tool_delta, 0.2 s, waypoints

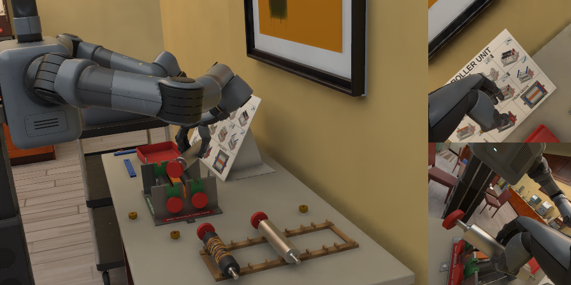R -100 484 1441, -18 98 7, -92 -20 34, 33, tips 17 21 123, 26 70 125, 6 71 124, -15 70 121. L -87 481 1806, -1 100 -1, -98 -1 -19, 30, tips 17 -24 123, 26 -70 125, 6 -70 125, -15 -70 121. Base. Camera 666, -2 31 95, 100 8 0

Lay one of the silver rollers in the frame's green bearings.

R489550513500508465485t503532490i499482495m500491497r500494498 L501500499500499500501t500500500i500500500m500501500r500500500 B500500500
